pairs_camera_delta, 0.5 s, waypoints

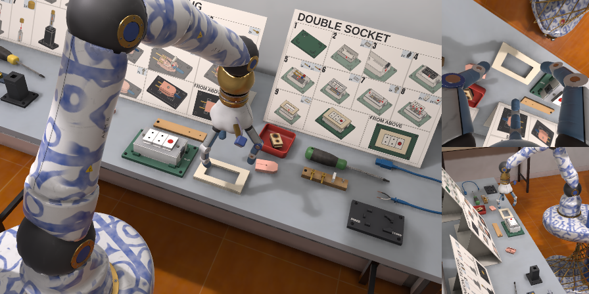R 14 10 1003, -8 72 69, -94 -29 19, 96, tips 0 -56 147, 48 28 147, -48 28 147. Base. Camera 798, 9 -71 -70

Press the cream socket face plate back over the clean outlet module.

position x=+12 y=+29 z=+19 rotation rx=+0.3 ry=-0.3 rz=+0.3 grip=-1 thumb thumb_x=+0 thumb_y=+1 thumb_z=-1 index index_x=+0 index_y=+0 index_z=+0 middle middle_x=+0 middle_y=+0 middle_z=+0 | base forward=+0 left=+0 turn_left=+0.0
